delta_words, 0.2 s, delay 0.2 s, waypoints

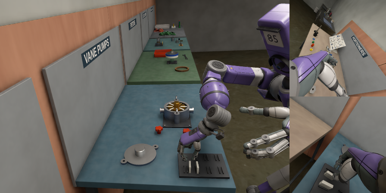R 147 622 721, 0 100 0, -99 0 16, 14, tips 15 32 125, 24 61 125, 6 61 126, -10 40 66. L 226 300 443, -92 22 31, 25 -29 92, 96, tips 15 12 123, 21 -106 124, 4 -106 125, -13 -107 122. Base. Camera 698, -3 42 91, 100 6 0

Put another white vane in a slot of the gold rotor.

R down 8 near 4 tipaway 0 close 1t500500500i500500500m500499500r500500499 L right 0 B500500500
